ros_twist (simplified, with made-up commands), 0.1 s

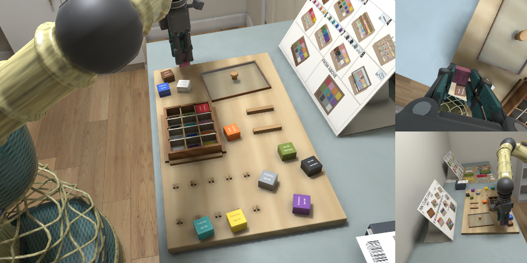R 678 41 89, 0 0 -100, -2 -100 0, 32. Camera 499 -866 691, 15 69 -71, 95 -30 -10

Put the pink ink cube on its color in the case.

twist: {linear: {x: -0.014, y: -0.182, z: 0.095}, angular: {x: 0.02, y: -0.02, z: -0.09}}
gripper: {position: 0.000}
